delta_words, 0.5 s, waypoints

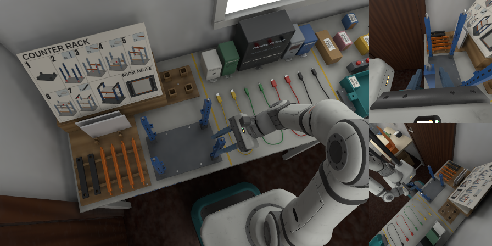R 102 855 213, -77 60 -23, -29 0 96, 44. Camera 1894, -1 95 32, 100 1 0

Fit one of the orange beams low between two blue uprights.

R right 25 up 63 away 9 tipaway 3 ccw 6 tipright 2
